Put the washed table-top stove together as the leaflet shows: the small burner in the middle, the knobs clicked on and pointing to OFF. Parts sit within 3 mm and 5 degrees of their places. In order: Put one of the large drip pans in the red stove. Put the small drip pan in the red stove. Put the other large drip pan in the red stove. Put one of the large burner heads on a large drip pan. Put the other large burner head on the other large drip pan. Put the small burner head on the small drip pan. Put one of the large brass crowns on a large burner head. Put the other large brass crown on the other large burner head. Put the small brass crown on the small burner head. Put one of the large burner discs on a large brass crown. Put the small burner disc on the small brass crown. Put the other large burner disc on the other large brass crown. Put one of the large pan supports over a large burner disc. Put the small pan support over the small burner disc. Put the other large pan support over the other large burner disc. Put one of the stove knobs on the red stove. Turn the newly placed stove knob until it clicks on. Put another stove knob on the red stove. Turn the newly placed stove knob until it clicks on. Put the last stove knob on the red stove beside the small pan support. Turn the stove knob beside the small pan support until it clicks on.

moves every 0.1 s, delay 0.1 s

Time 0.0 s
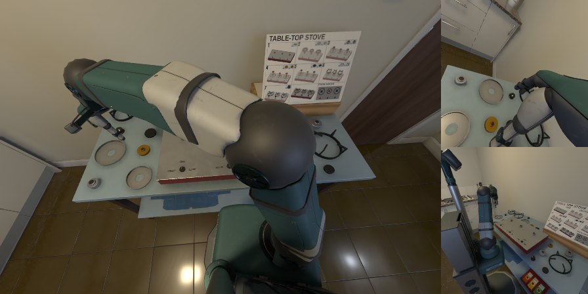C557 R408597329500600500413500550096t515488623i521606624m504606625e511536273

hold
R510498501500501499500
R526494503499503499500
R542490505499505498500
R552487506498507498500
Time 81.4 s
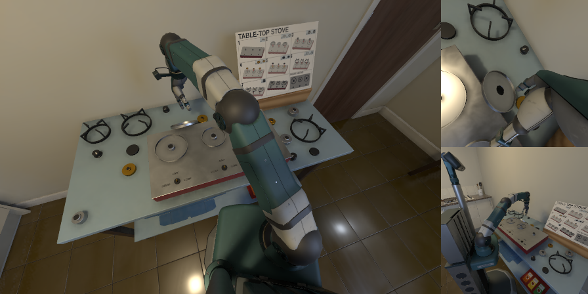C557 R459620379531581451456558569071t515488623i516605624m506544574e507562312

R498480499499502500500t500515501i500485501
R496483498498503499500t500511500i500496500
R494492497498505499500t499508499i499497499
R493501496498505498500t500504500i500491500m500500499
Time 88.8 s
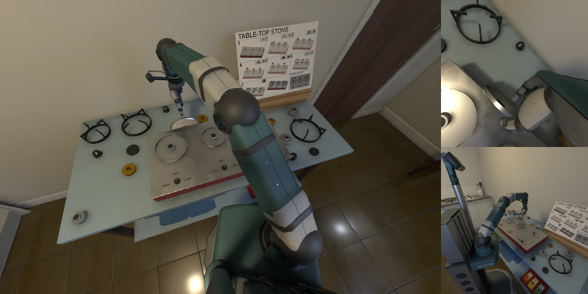C557 R455622375519580444474559576023t515520624i516574625m506543574e507559309

R498499502497503498500
hold
hold
hold
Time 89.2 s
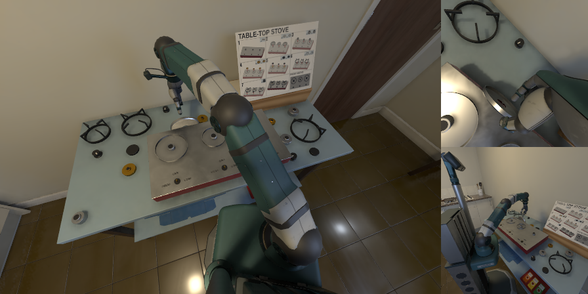C557 R454622375518578440479562575023t515520624i516574625m506543574e504565312

Ri500500501
Rt500496501i500505502m500500504
Rt500487502i501515502m499504521
Rt500477501i501523500m498527543
Rt500475498i505523498m498552544
Rt500481497m499551527
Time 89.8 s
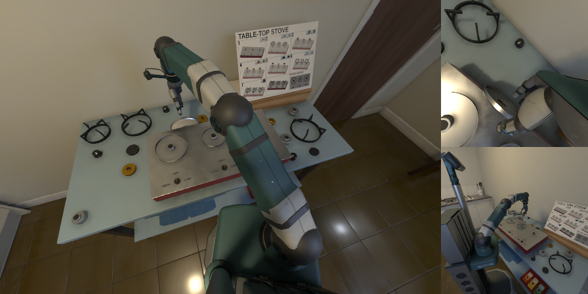C557 R454622375518578440479562575047t515507626i516590627m505548599e504565312

Ri504508498m500533507
Rm500517500
Rm500509499
hold
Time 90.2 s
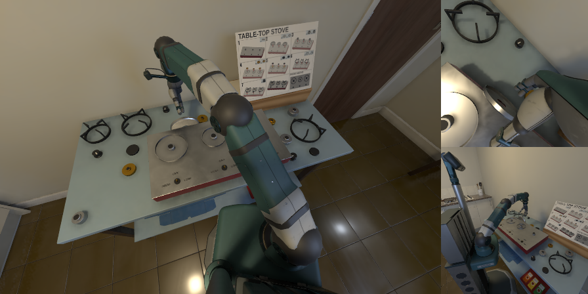C557 R454622375518578440479562575096t515489623i521605624m504601626e504565312

Rt500502501i500499501m500500499
Rt500516501i500488501m500488500
Ri500487501
Rt500512500i500487500m500487500
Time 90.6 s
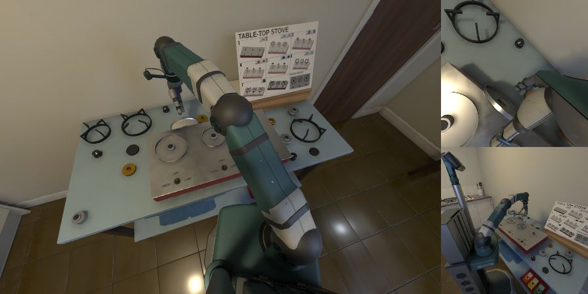C557 R454622375518578440479562575095t515492624i521601625m504602625e504565312

Ri500488500m500488500
Rt500501499i500499500m500497500
Rt500502500i500493500m500497500
Rt500501499i500496500m500495500
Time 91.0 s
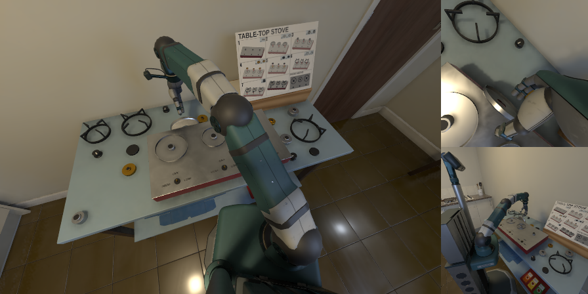C557 R454622375518578440479562575067t515505625i521586625m504587625e504565312

Rt500507499m500495500
Rt500505499m500496500
Rt500508500i500492500m500495500
Rt501521498i500483498m500490499
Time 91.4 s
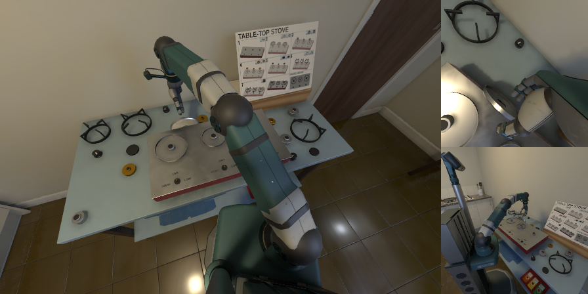C557 R454622375518578440479562575058t515510625i521582625m504583625e504565312

Rt500506500i500496500m500498500
Rt501515497i500492498m500493499
Rt500505501i500497501m500490501
Rt500507501i500491501m500489501
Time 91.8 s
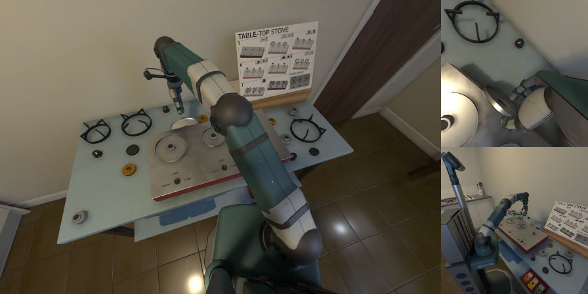C557 R454622375518578440479562575036t516523624i521572625m504576625e504565312

Rt499500501i500498501m500496500
Rt500501499i500498499m500498499
Rt501514496i500491497m500494498
Rt499500500i500499500m500499500
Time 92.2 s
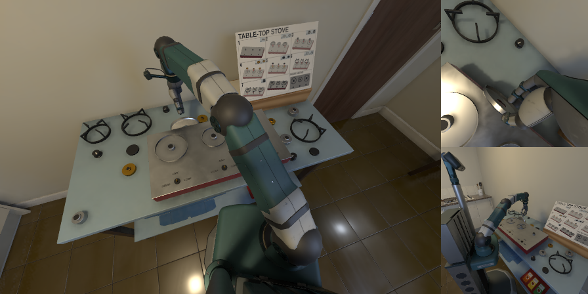C557 R454622375518578440479562575022t515529624i521566625m504567625e504565312

Rt500507498i500495499m500498499
Rt499495501i500503501m500501500
Rt501506499i500497500m500497500
Rt501512497i499493498m500495499
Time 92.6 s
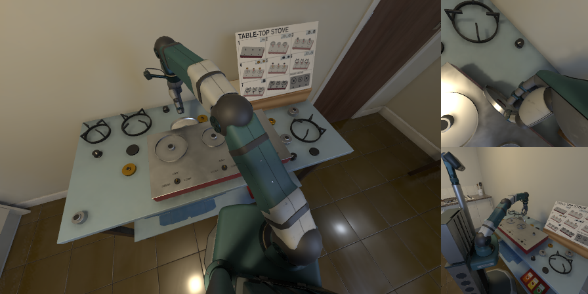C557 R454622375518578440479562575013t515534623i521561624m504564624e504565312

R500501499499500499500
R501503497497500498500t499491502i500505501m500502501
R501505496496500497500
R501505496496500497500
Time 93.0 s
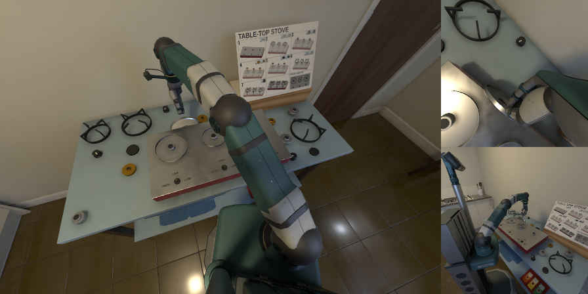C557 R454622375520576438480565573007t516538622i520559624m504561624e504566313

R501506495496500497500
R502507494
R502508493498499499500
R503507493
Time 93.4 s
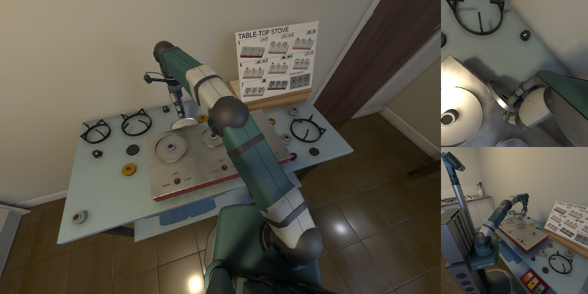C557 R455625372522573435482569570018t515530624i521563625m504563625e503568314

R502505495
R501502497
hold
Rm500499500
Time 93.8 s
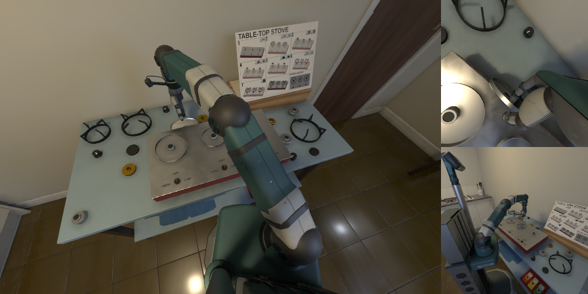C557 R455627371523572435482569570018t515530624i521563625m504563625e503566313

Rt500504500i500496500m500495500
hold
Rt500504500i500496500m500495500
Rt500503500i500496500m500501500
Rt500503500i500496500m500501500
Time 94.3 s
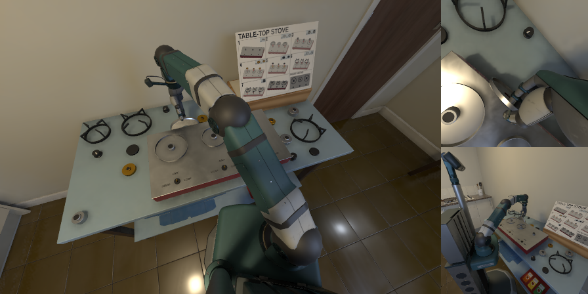C557 R455627371523572435482569570010t515534624i521559625m504559625e503566313

Rt500503500i500496500
Rt500504500i500501500
Rt500504500
Rt500504500
